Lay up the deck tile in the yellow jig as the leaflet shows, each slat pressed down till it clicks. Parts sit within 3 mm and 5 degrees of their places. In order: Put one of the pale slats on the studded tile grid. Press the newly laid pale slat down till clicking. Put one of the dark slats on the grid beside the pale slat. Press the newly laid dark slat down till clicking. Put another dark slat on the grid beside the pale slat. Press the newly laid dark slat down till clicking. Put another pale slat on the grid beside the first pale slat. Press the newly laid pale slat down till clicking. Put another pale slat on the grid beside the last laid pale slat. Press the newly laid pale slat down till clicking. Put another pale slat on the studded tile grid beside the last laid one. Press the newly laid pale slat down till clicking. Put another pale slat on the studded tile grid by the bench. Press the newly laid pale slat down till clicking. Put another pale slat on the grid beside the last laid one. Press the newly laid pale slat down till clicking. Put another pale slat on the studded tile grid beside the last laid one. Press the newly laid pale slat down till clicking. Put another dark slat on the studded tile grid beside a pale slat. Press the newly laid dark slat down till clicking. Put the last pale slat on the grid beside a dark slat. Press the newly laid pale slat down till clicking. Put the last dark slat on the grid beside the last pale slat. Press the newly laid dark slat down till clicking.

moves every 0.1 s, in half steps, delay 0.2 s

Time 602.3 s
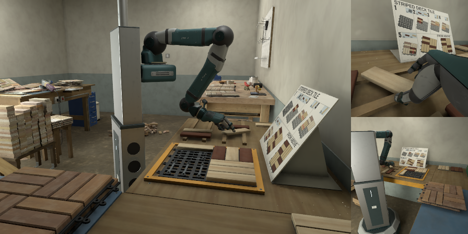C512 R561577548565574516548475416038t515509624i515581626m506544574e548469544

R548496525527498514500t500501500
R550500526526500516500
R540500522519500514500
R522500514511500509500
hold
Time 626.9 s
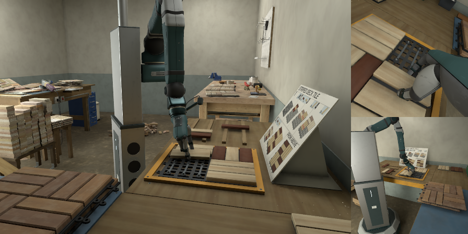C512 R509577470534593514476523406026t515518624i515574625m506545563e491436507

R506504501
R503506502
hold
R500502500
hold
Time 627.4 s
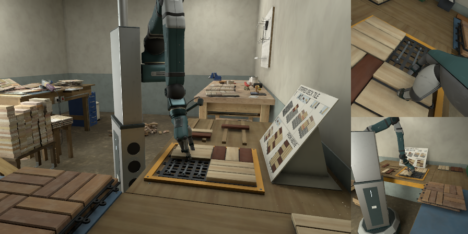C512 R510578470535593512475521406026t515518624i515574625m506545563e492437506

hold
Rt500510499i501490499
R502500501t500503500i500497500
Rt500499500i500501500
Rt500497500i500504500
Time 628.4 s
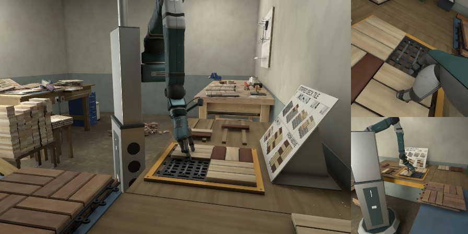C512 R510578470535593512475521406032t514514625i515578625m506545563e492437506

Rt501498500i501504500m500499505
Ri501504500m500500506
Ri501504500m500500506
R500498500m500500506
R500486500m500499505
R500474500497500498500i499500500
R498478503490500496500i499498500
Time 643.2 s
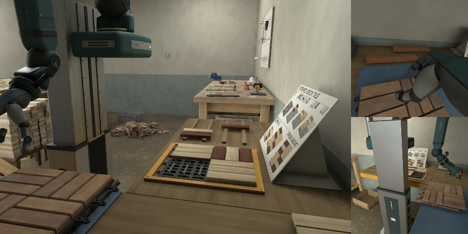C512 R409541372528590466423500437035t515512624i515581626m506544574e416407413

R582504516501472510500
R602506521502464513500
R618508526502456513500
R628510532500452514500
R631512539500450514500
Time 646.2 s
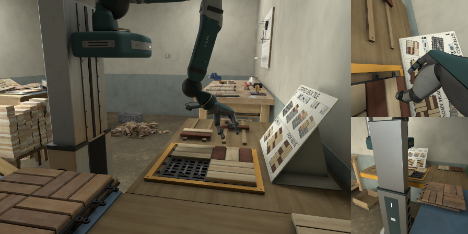C512 R553566496531591471584488554035t515512624i515581626m506544574e526432494

R557504625490466496500
R554506625490466496500
R542510627491466495500
R526512629491468495500
R514512633491468495500
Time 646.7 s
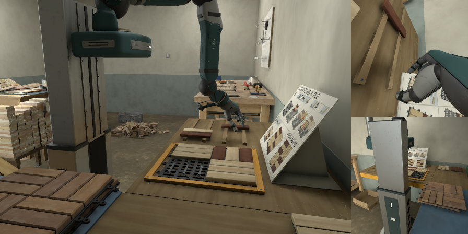C512 R569568529543586474561493579035t515512624i515581626m506544574e521435513

R507512636493468493500
R504512634493468493500
R503512631493470493500
R504512620494474494500
R502514603496480495500
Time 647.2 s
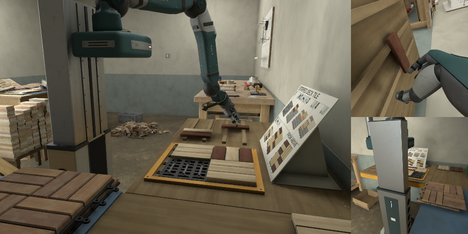C512 R573571564555582482535498594035t515512624i515581626m506544574e514443530

R501516578498484496500
R498514553499490497500
R497508528500494500500
R498502511500498500500
hold
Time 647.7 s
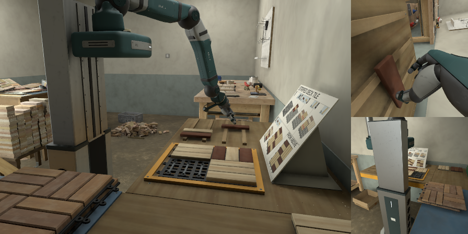C512 R575575582559580486523500597035t515512624i515581626m506544574e509452536

hold
R502502485501504503500
R505502473502508504500
R504500479
hold
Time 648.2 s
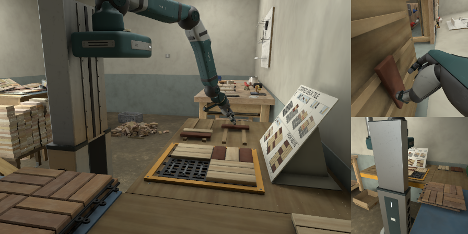C512 R575575580557581485525500597035t515512624i515581626m506544574e510451535

hold
hold
R501510498499500502500
R502520497
R501524498
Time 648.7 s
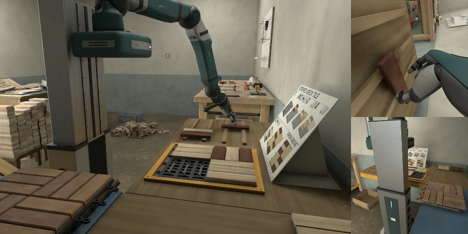C512 R575576579557581485526500597035t515512624i515581626m506544574e510452535

R498522499
hold
hold
R500500500
Rt500506500i500495500
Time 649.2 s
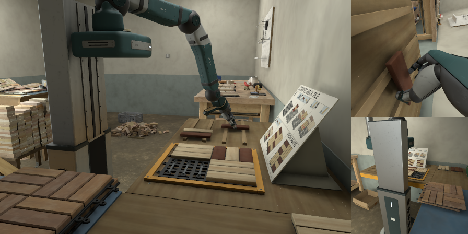C512 R575580578556581485526500597035t515512624i515581626m506544574e510456535

hold
hold
Rt500504500i500494500
Rt500499500i500494500
Rt500501500i500497500
Rt501507499i501494499m500500498
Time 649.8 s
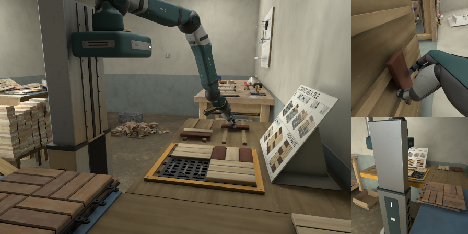C512 R575580579557581485526500597027t515517625i515576626m506544574e510456535

Rt501514498i501490498m500500497
Rt501515497i501488497m500500497
Rt501516497i501486497m500500497
Rm500500497
Rt501514498m500500497
Rm500500497
R499488497
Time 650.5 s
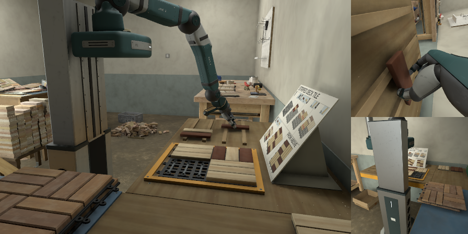C512 R575580579556581485526500597025t515518624i515574625m506544569e510456535

R496466491500502500500m500500497
R486458466502506501500
R472466431505512503500m500500497
R462476401507518504500
R457480384509522505500
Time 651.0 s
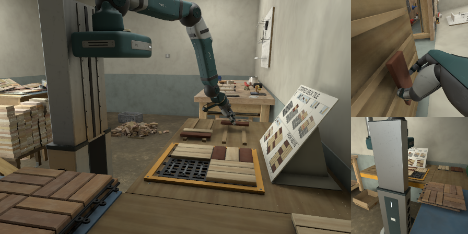C512 R571573571555582484530499595025t515518624i515574625m506544565e512445533

R453482374509526505500t500514497m500501499
R452484372509526505500
R452488372509528505500
R453492370510530504500
R452492369510532504500
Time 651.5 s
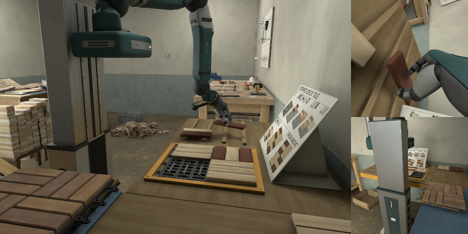C512 R557568539547586479552492585026t515518624i515574625m506545563e517435522

R452492369510534504500
R452494369511538502500
R451496366511540502500
R453496367509542501500
R452496369509544501500
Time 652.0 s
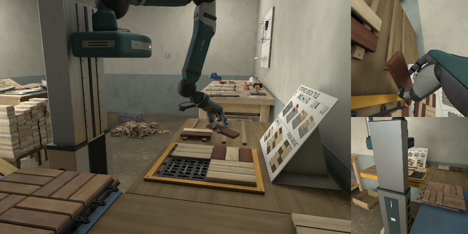C512 R543566505537589475577486563026t515518624i515574625m506545563e525436502

R450496368509546501500
R450498368510550499500
R450502368510552499500
R448504367508554498500
R451504373508554495500
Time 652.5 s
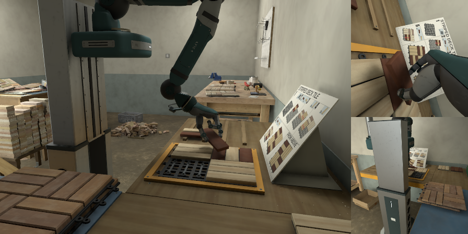C512 R529565471524592470596482522026t515518624i515574625m506545563e526441472

R455508387508548495500
R464510410506538499500
R474512435503528499500
R482512461501518498500
R490506482
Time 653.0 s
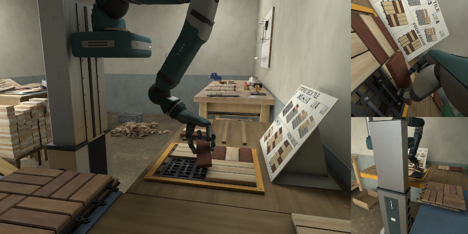C512 R518567446515594469596479483026t515518624i515574625m506545563e518445445

hold
hold
R501500498
R497504501502502501500
R490514505504504500500
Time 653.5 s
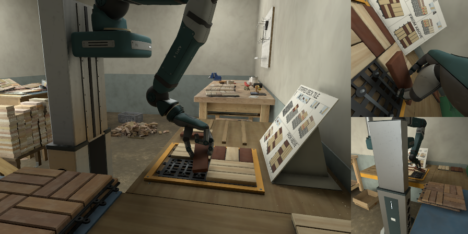C512 R517568443514594468595478479026t515518624i515574625m506545563e517446442

R490522505506504499500
R498528503
R503530502
R503528502
R503520502
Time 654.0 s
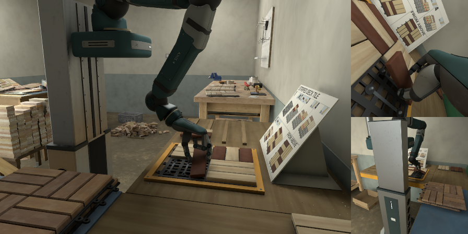C512 R515574444514595471595479476026t515518624i515574625m506545563e517452443

hold
hold
hold
R502500501503502499500
R502502501
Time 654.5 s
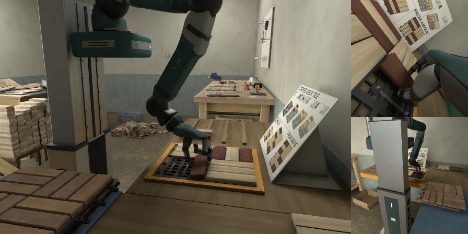C512 R516577445514595471595478477026t514518624i515574625m506545563e517454443

R503504499503502499500
R503506499
R502504501
hold
hold
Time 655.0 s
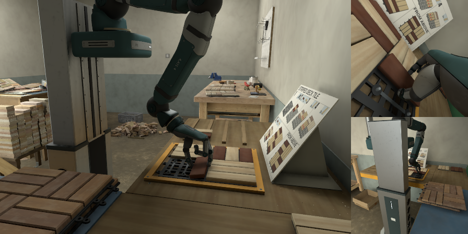C512 R516578445514595473594479475026t514518624i515574625m506545563e517455443

Rt501510499i501489499
Rt500504500i500496500
Rt500499500i500501500
Rt500497500i500503500
Rt500497500i500503500
hold
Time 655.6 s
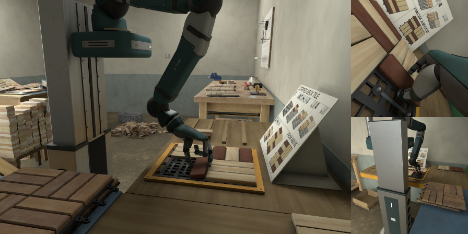C512 R516578445514595473594479475029t514516624i515576626m506545563e517455443

Ri500502500m500500501
R500502500
Rt500497500i500503500m500500502
Rt501496500m500499505
Rm500499507
Rm500499507
R500498500t502496500m500500505
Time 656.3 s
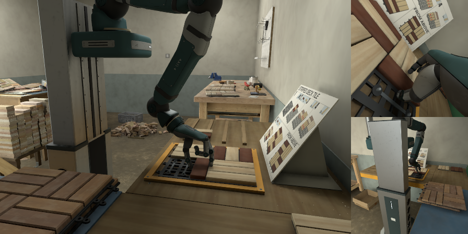C512 R517578445514595473594479475032t514514624i515580626m506544568e517455443

R499486502t502495500m500500503
R499476502501500503500t501498500m500500502
R501478498503500507500t500501500
R503490499506500513500t499507500i500494499m500500501
R506496499509500520500t499513500i500488499
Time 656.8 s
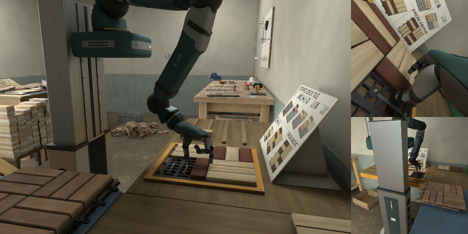C512 R516574445512596474595481475036t516511624i515581626m506543574e517450443

R507498497511500521500t499512500i500488500
R506498499508500517500t500511500i500489500
R504500498506500513500t500509500i500496500
R503500499504500509500t500502500i500496500
Rt500503500
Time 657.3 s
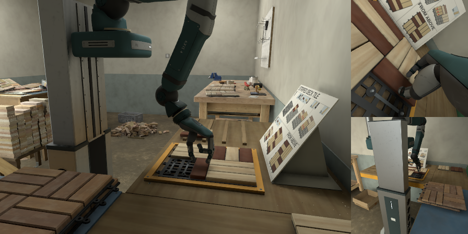C512 R517574445497598482597498474014t515526624i515567625m506543574e517439443

Rt500501500i500497500
R500500500500500500500t501506499i501493499m500500499
Rt500502499i500497499m499500500
R500502500t500501500i500501500
R500506500m500500501
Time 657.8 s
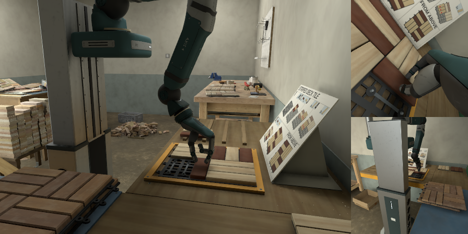C512 R517574445495598483597500475006t516531624i516561625m506543574e517438443

R500506500
R497506501
R497506501
R500506500
R500506500
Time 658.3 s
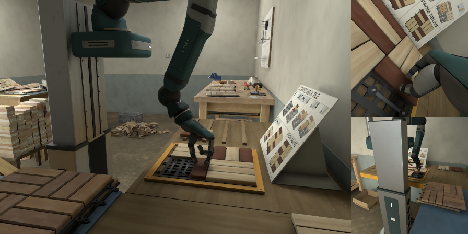C512 R517576445495598483597500475009t515529624i515564625m506543575e517440443

R500508500
R500512500
R500518500
R500522500
R500524500
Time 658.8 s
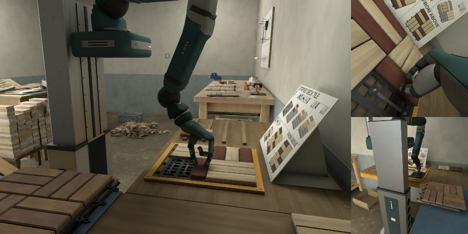C512 R517576445496598483597500474009t515529624i515564625m506543575e517441443

R500524500
Rt501495501i500505501
R500514500i500506501
R500504500t501494501i500507501
R500492500t501493501i500508501
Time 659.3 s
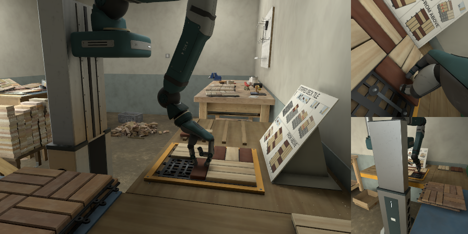C512 R517577445496598483597500474009t515529624i515564625m506543575e517441443

R500482500t500493501
R500484500t500499500i500501500
Rt500502500i500498500
hold
Ri500498500
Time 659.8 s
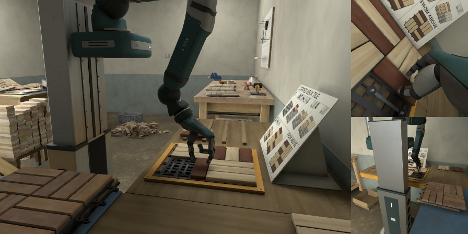C512 R517574445495598483597500475018t516523625i515571626m506543575e517438443

R500500504500498500500t500495500i500505500
R500496523498490499500t499487500i499512500
R501494548496480500500
R503492575494468501500i500508499
R502490595493460500500
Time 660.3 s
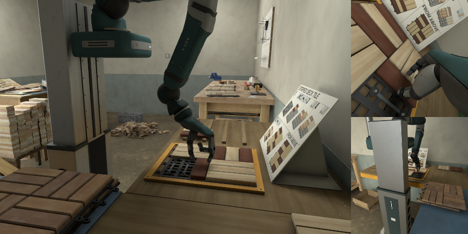C512 R517573450497598481598499482030t515515625i515579626m506543574e519439448

R503490613492452497500
R504492623490446496500
R502494626490442496500
R504496627490442496500
R503498629493442496500
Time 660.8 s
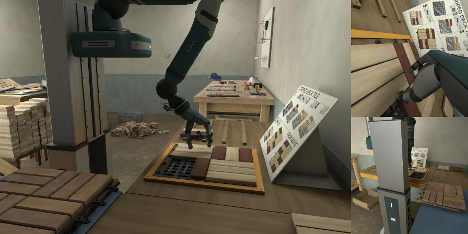C512 R519571479509596474596499529035t515512625i515582625m506543574e527440478

R503500629494444494500
R502502630493444493500
R502502630493446493500
R502502630495450492500
R502504630495452492500
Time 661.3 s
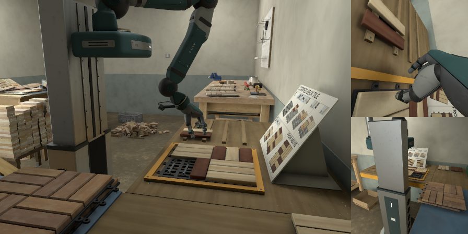C512 R521571512528593475568499573035t515512625i515582625m506543574e521439514

R500508629495456492500
R500510625496460491500
R501512613496464491500
R499512596497472493500
R500510573498480496500
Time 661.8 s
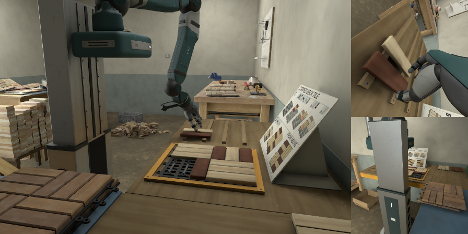C512 R523573545544589485534500594035t515512625i515582625m506543574e508438537

R499508551499486497500
R497504528
hold
hold
hold
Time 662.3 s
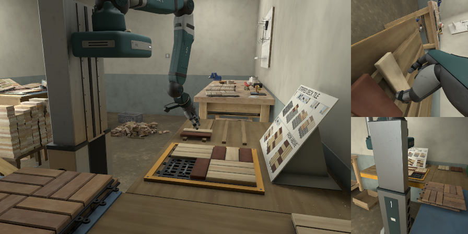C512 R523575557547588489523500597035t515512625i515582625m506543574e504439542

R502512501
R502524501
R502526501
R500520500
R500510500
R498504499
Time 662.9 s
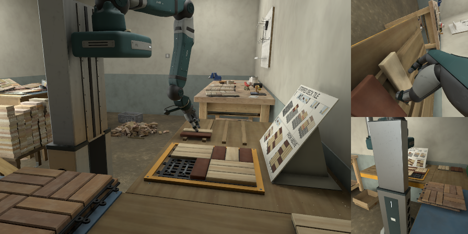C512 R524579557547588489524500597035t515512625i515582625m506543574e504444542

hold
Rt501506500i500495501
hold
Ri500495500
Rt500504500i500494500
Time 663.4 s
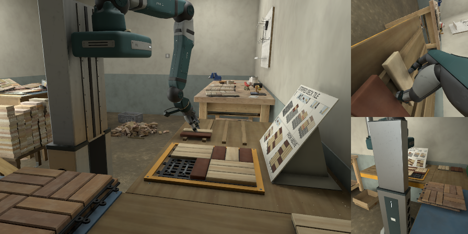C512 R523580557547588489524500597032t515514625i515580625m506543574e504445542

Rt500504500i500494500
Rt500502500i500498500
Rt500507499i501494499m500500498
R500500500t500512498i501489498m500500497
Rt500513497i501487497m500500497
Rt501515497i501485497m500500497
Rm500500497
Rm500500497
Rm500500497
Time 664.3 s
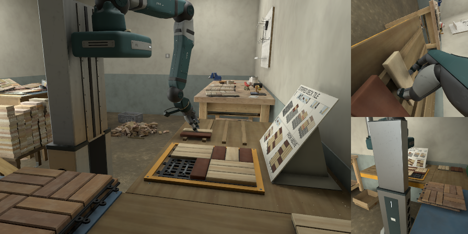C512 R523580557547588489524500597025t515519624i515574625m506543570e504445542

R500496500
R499478494m500500497
R497460482503504499500
R492460448504512500500m500500497
R487470414505522503500
R484476389508530503500
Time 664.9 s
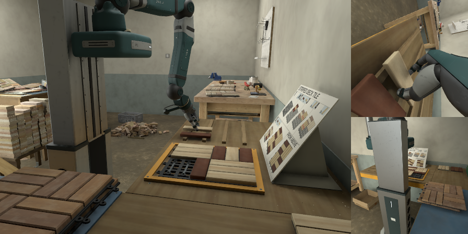C512 R523574554547588489526499597025t515519624i515574625m506543566e505439540

R482482374508534503500m500501498
R482486369509540501500
R481490368509544501500
R482492366509548501500
R482492366510552499500
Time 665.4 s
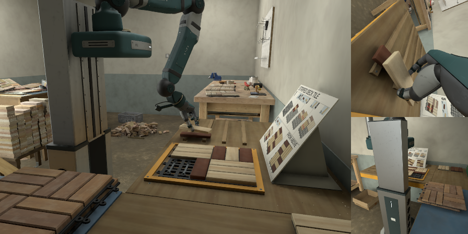C512 R517569523540590482555492583026t515519624i515574625m506544563e518443522

R483494365508556498500
R482498366508558498500
R481498368508560498500
R481500371508562495500
R479502374508562495500
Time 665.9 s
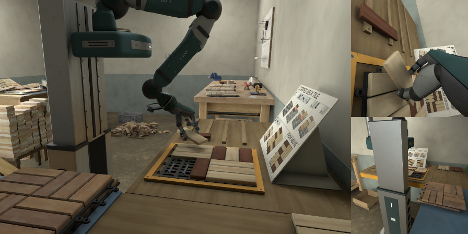C512 R511567488529592474588486545026t515519624i515574625m506544563e527453486

R480504377506560494500
R482508388506556494500
R484510401505548496500
R488512424502534497500
R492514448501522498500
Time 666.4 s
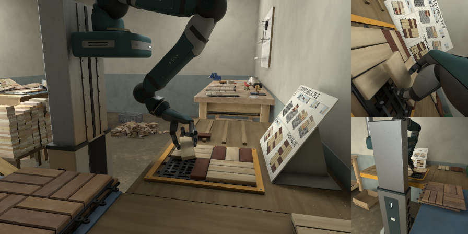C512 R505568457517593468598480492026t515519624i515574625m506544563e519456448

R495510474500512500500
hold
R499500497
hold
hold
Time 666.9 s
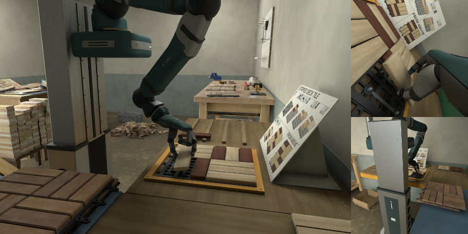C512 R503570448513593467595479478026t515519624i515574625m506544563e515456440

hold
R500512500
R501526498498500499500
R503530499
R504526500
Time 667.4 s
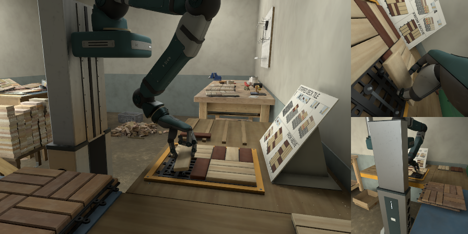C512 R503572448513593467595479478026t515519624i515574625m506544563e515459440

R502516501
hold
hold
hold
R502500501503502499500
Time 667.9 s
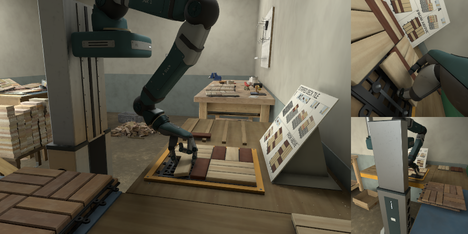C512 R504577447514593466595478478026t515519624i515574625m506544563e514462441

R503502502
R503504502
R502506501502500501500
hold
hold
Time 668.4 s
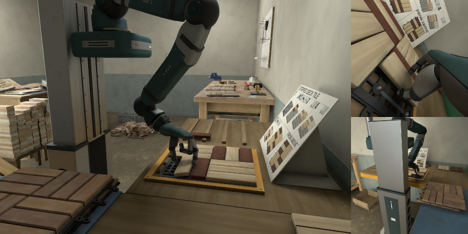C512 R504578448513594468595478477026t515519624i515574625m506544563e515462441

hold
Rt500507499i501493499
R501500498t501500500i500499500
Rt500498500i500502500
Rt500496500i500504500
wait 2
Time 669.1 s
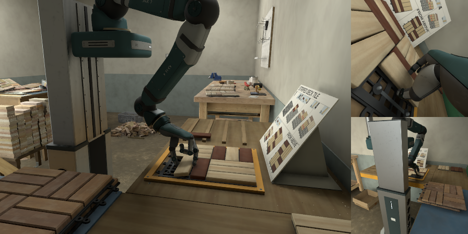C512 R505578448513594468595479477028t516517624i515576625m506544563e515462441

hold
R500502500t500497500
Rt500495500i500502500m500499504
Rt500494500m500498507
Rt500494500m500499509
Rt500494500
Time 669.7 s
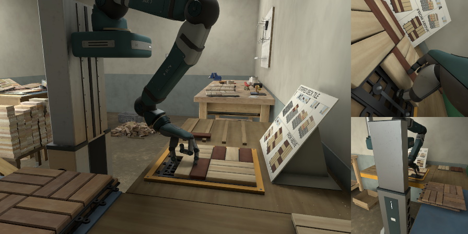C512 R505578448513594468595479477031t515515624i515580625m506544564e515462441

R499494502m500501505
R499480502t500495500
R500476500502500504500t500500501
R501484498505500510500t500502500
R504492498508500517500t500513500i500488500
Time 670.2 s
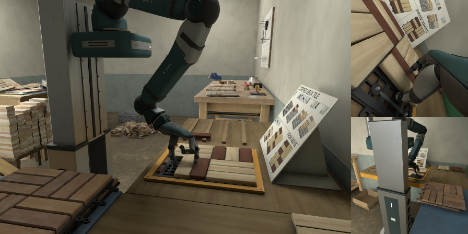C512 R504575448513594468595479477037t515509624i515581625m506543574e515458441

R507498497511498521500
R506500499510498518500t500511500i500488500
R504500498509500515500t500510500
R503500499507500511500t500508500i500495500
Rt501502499i501495499
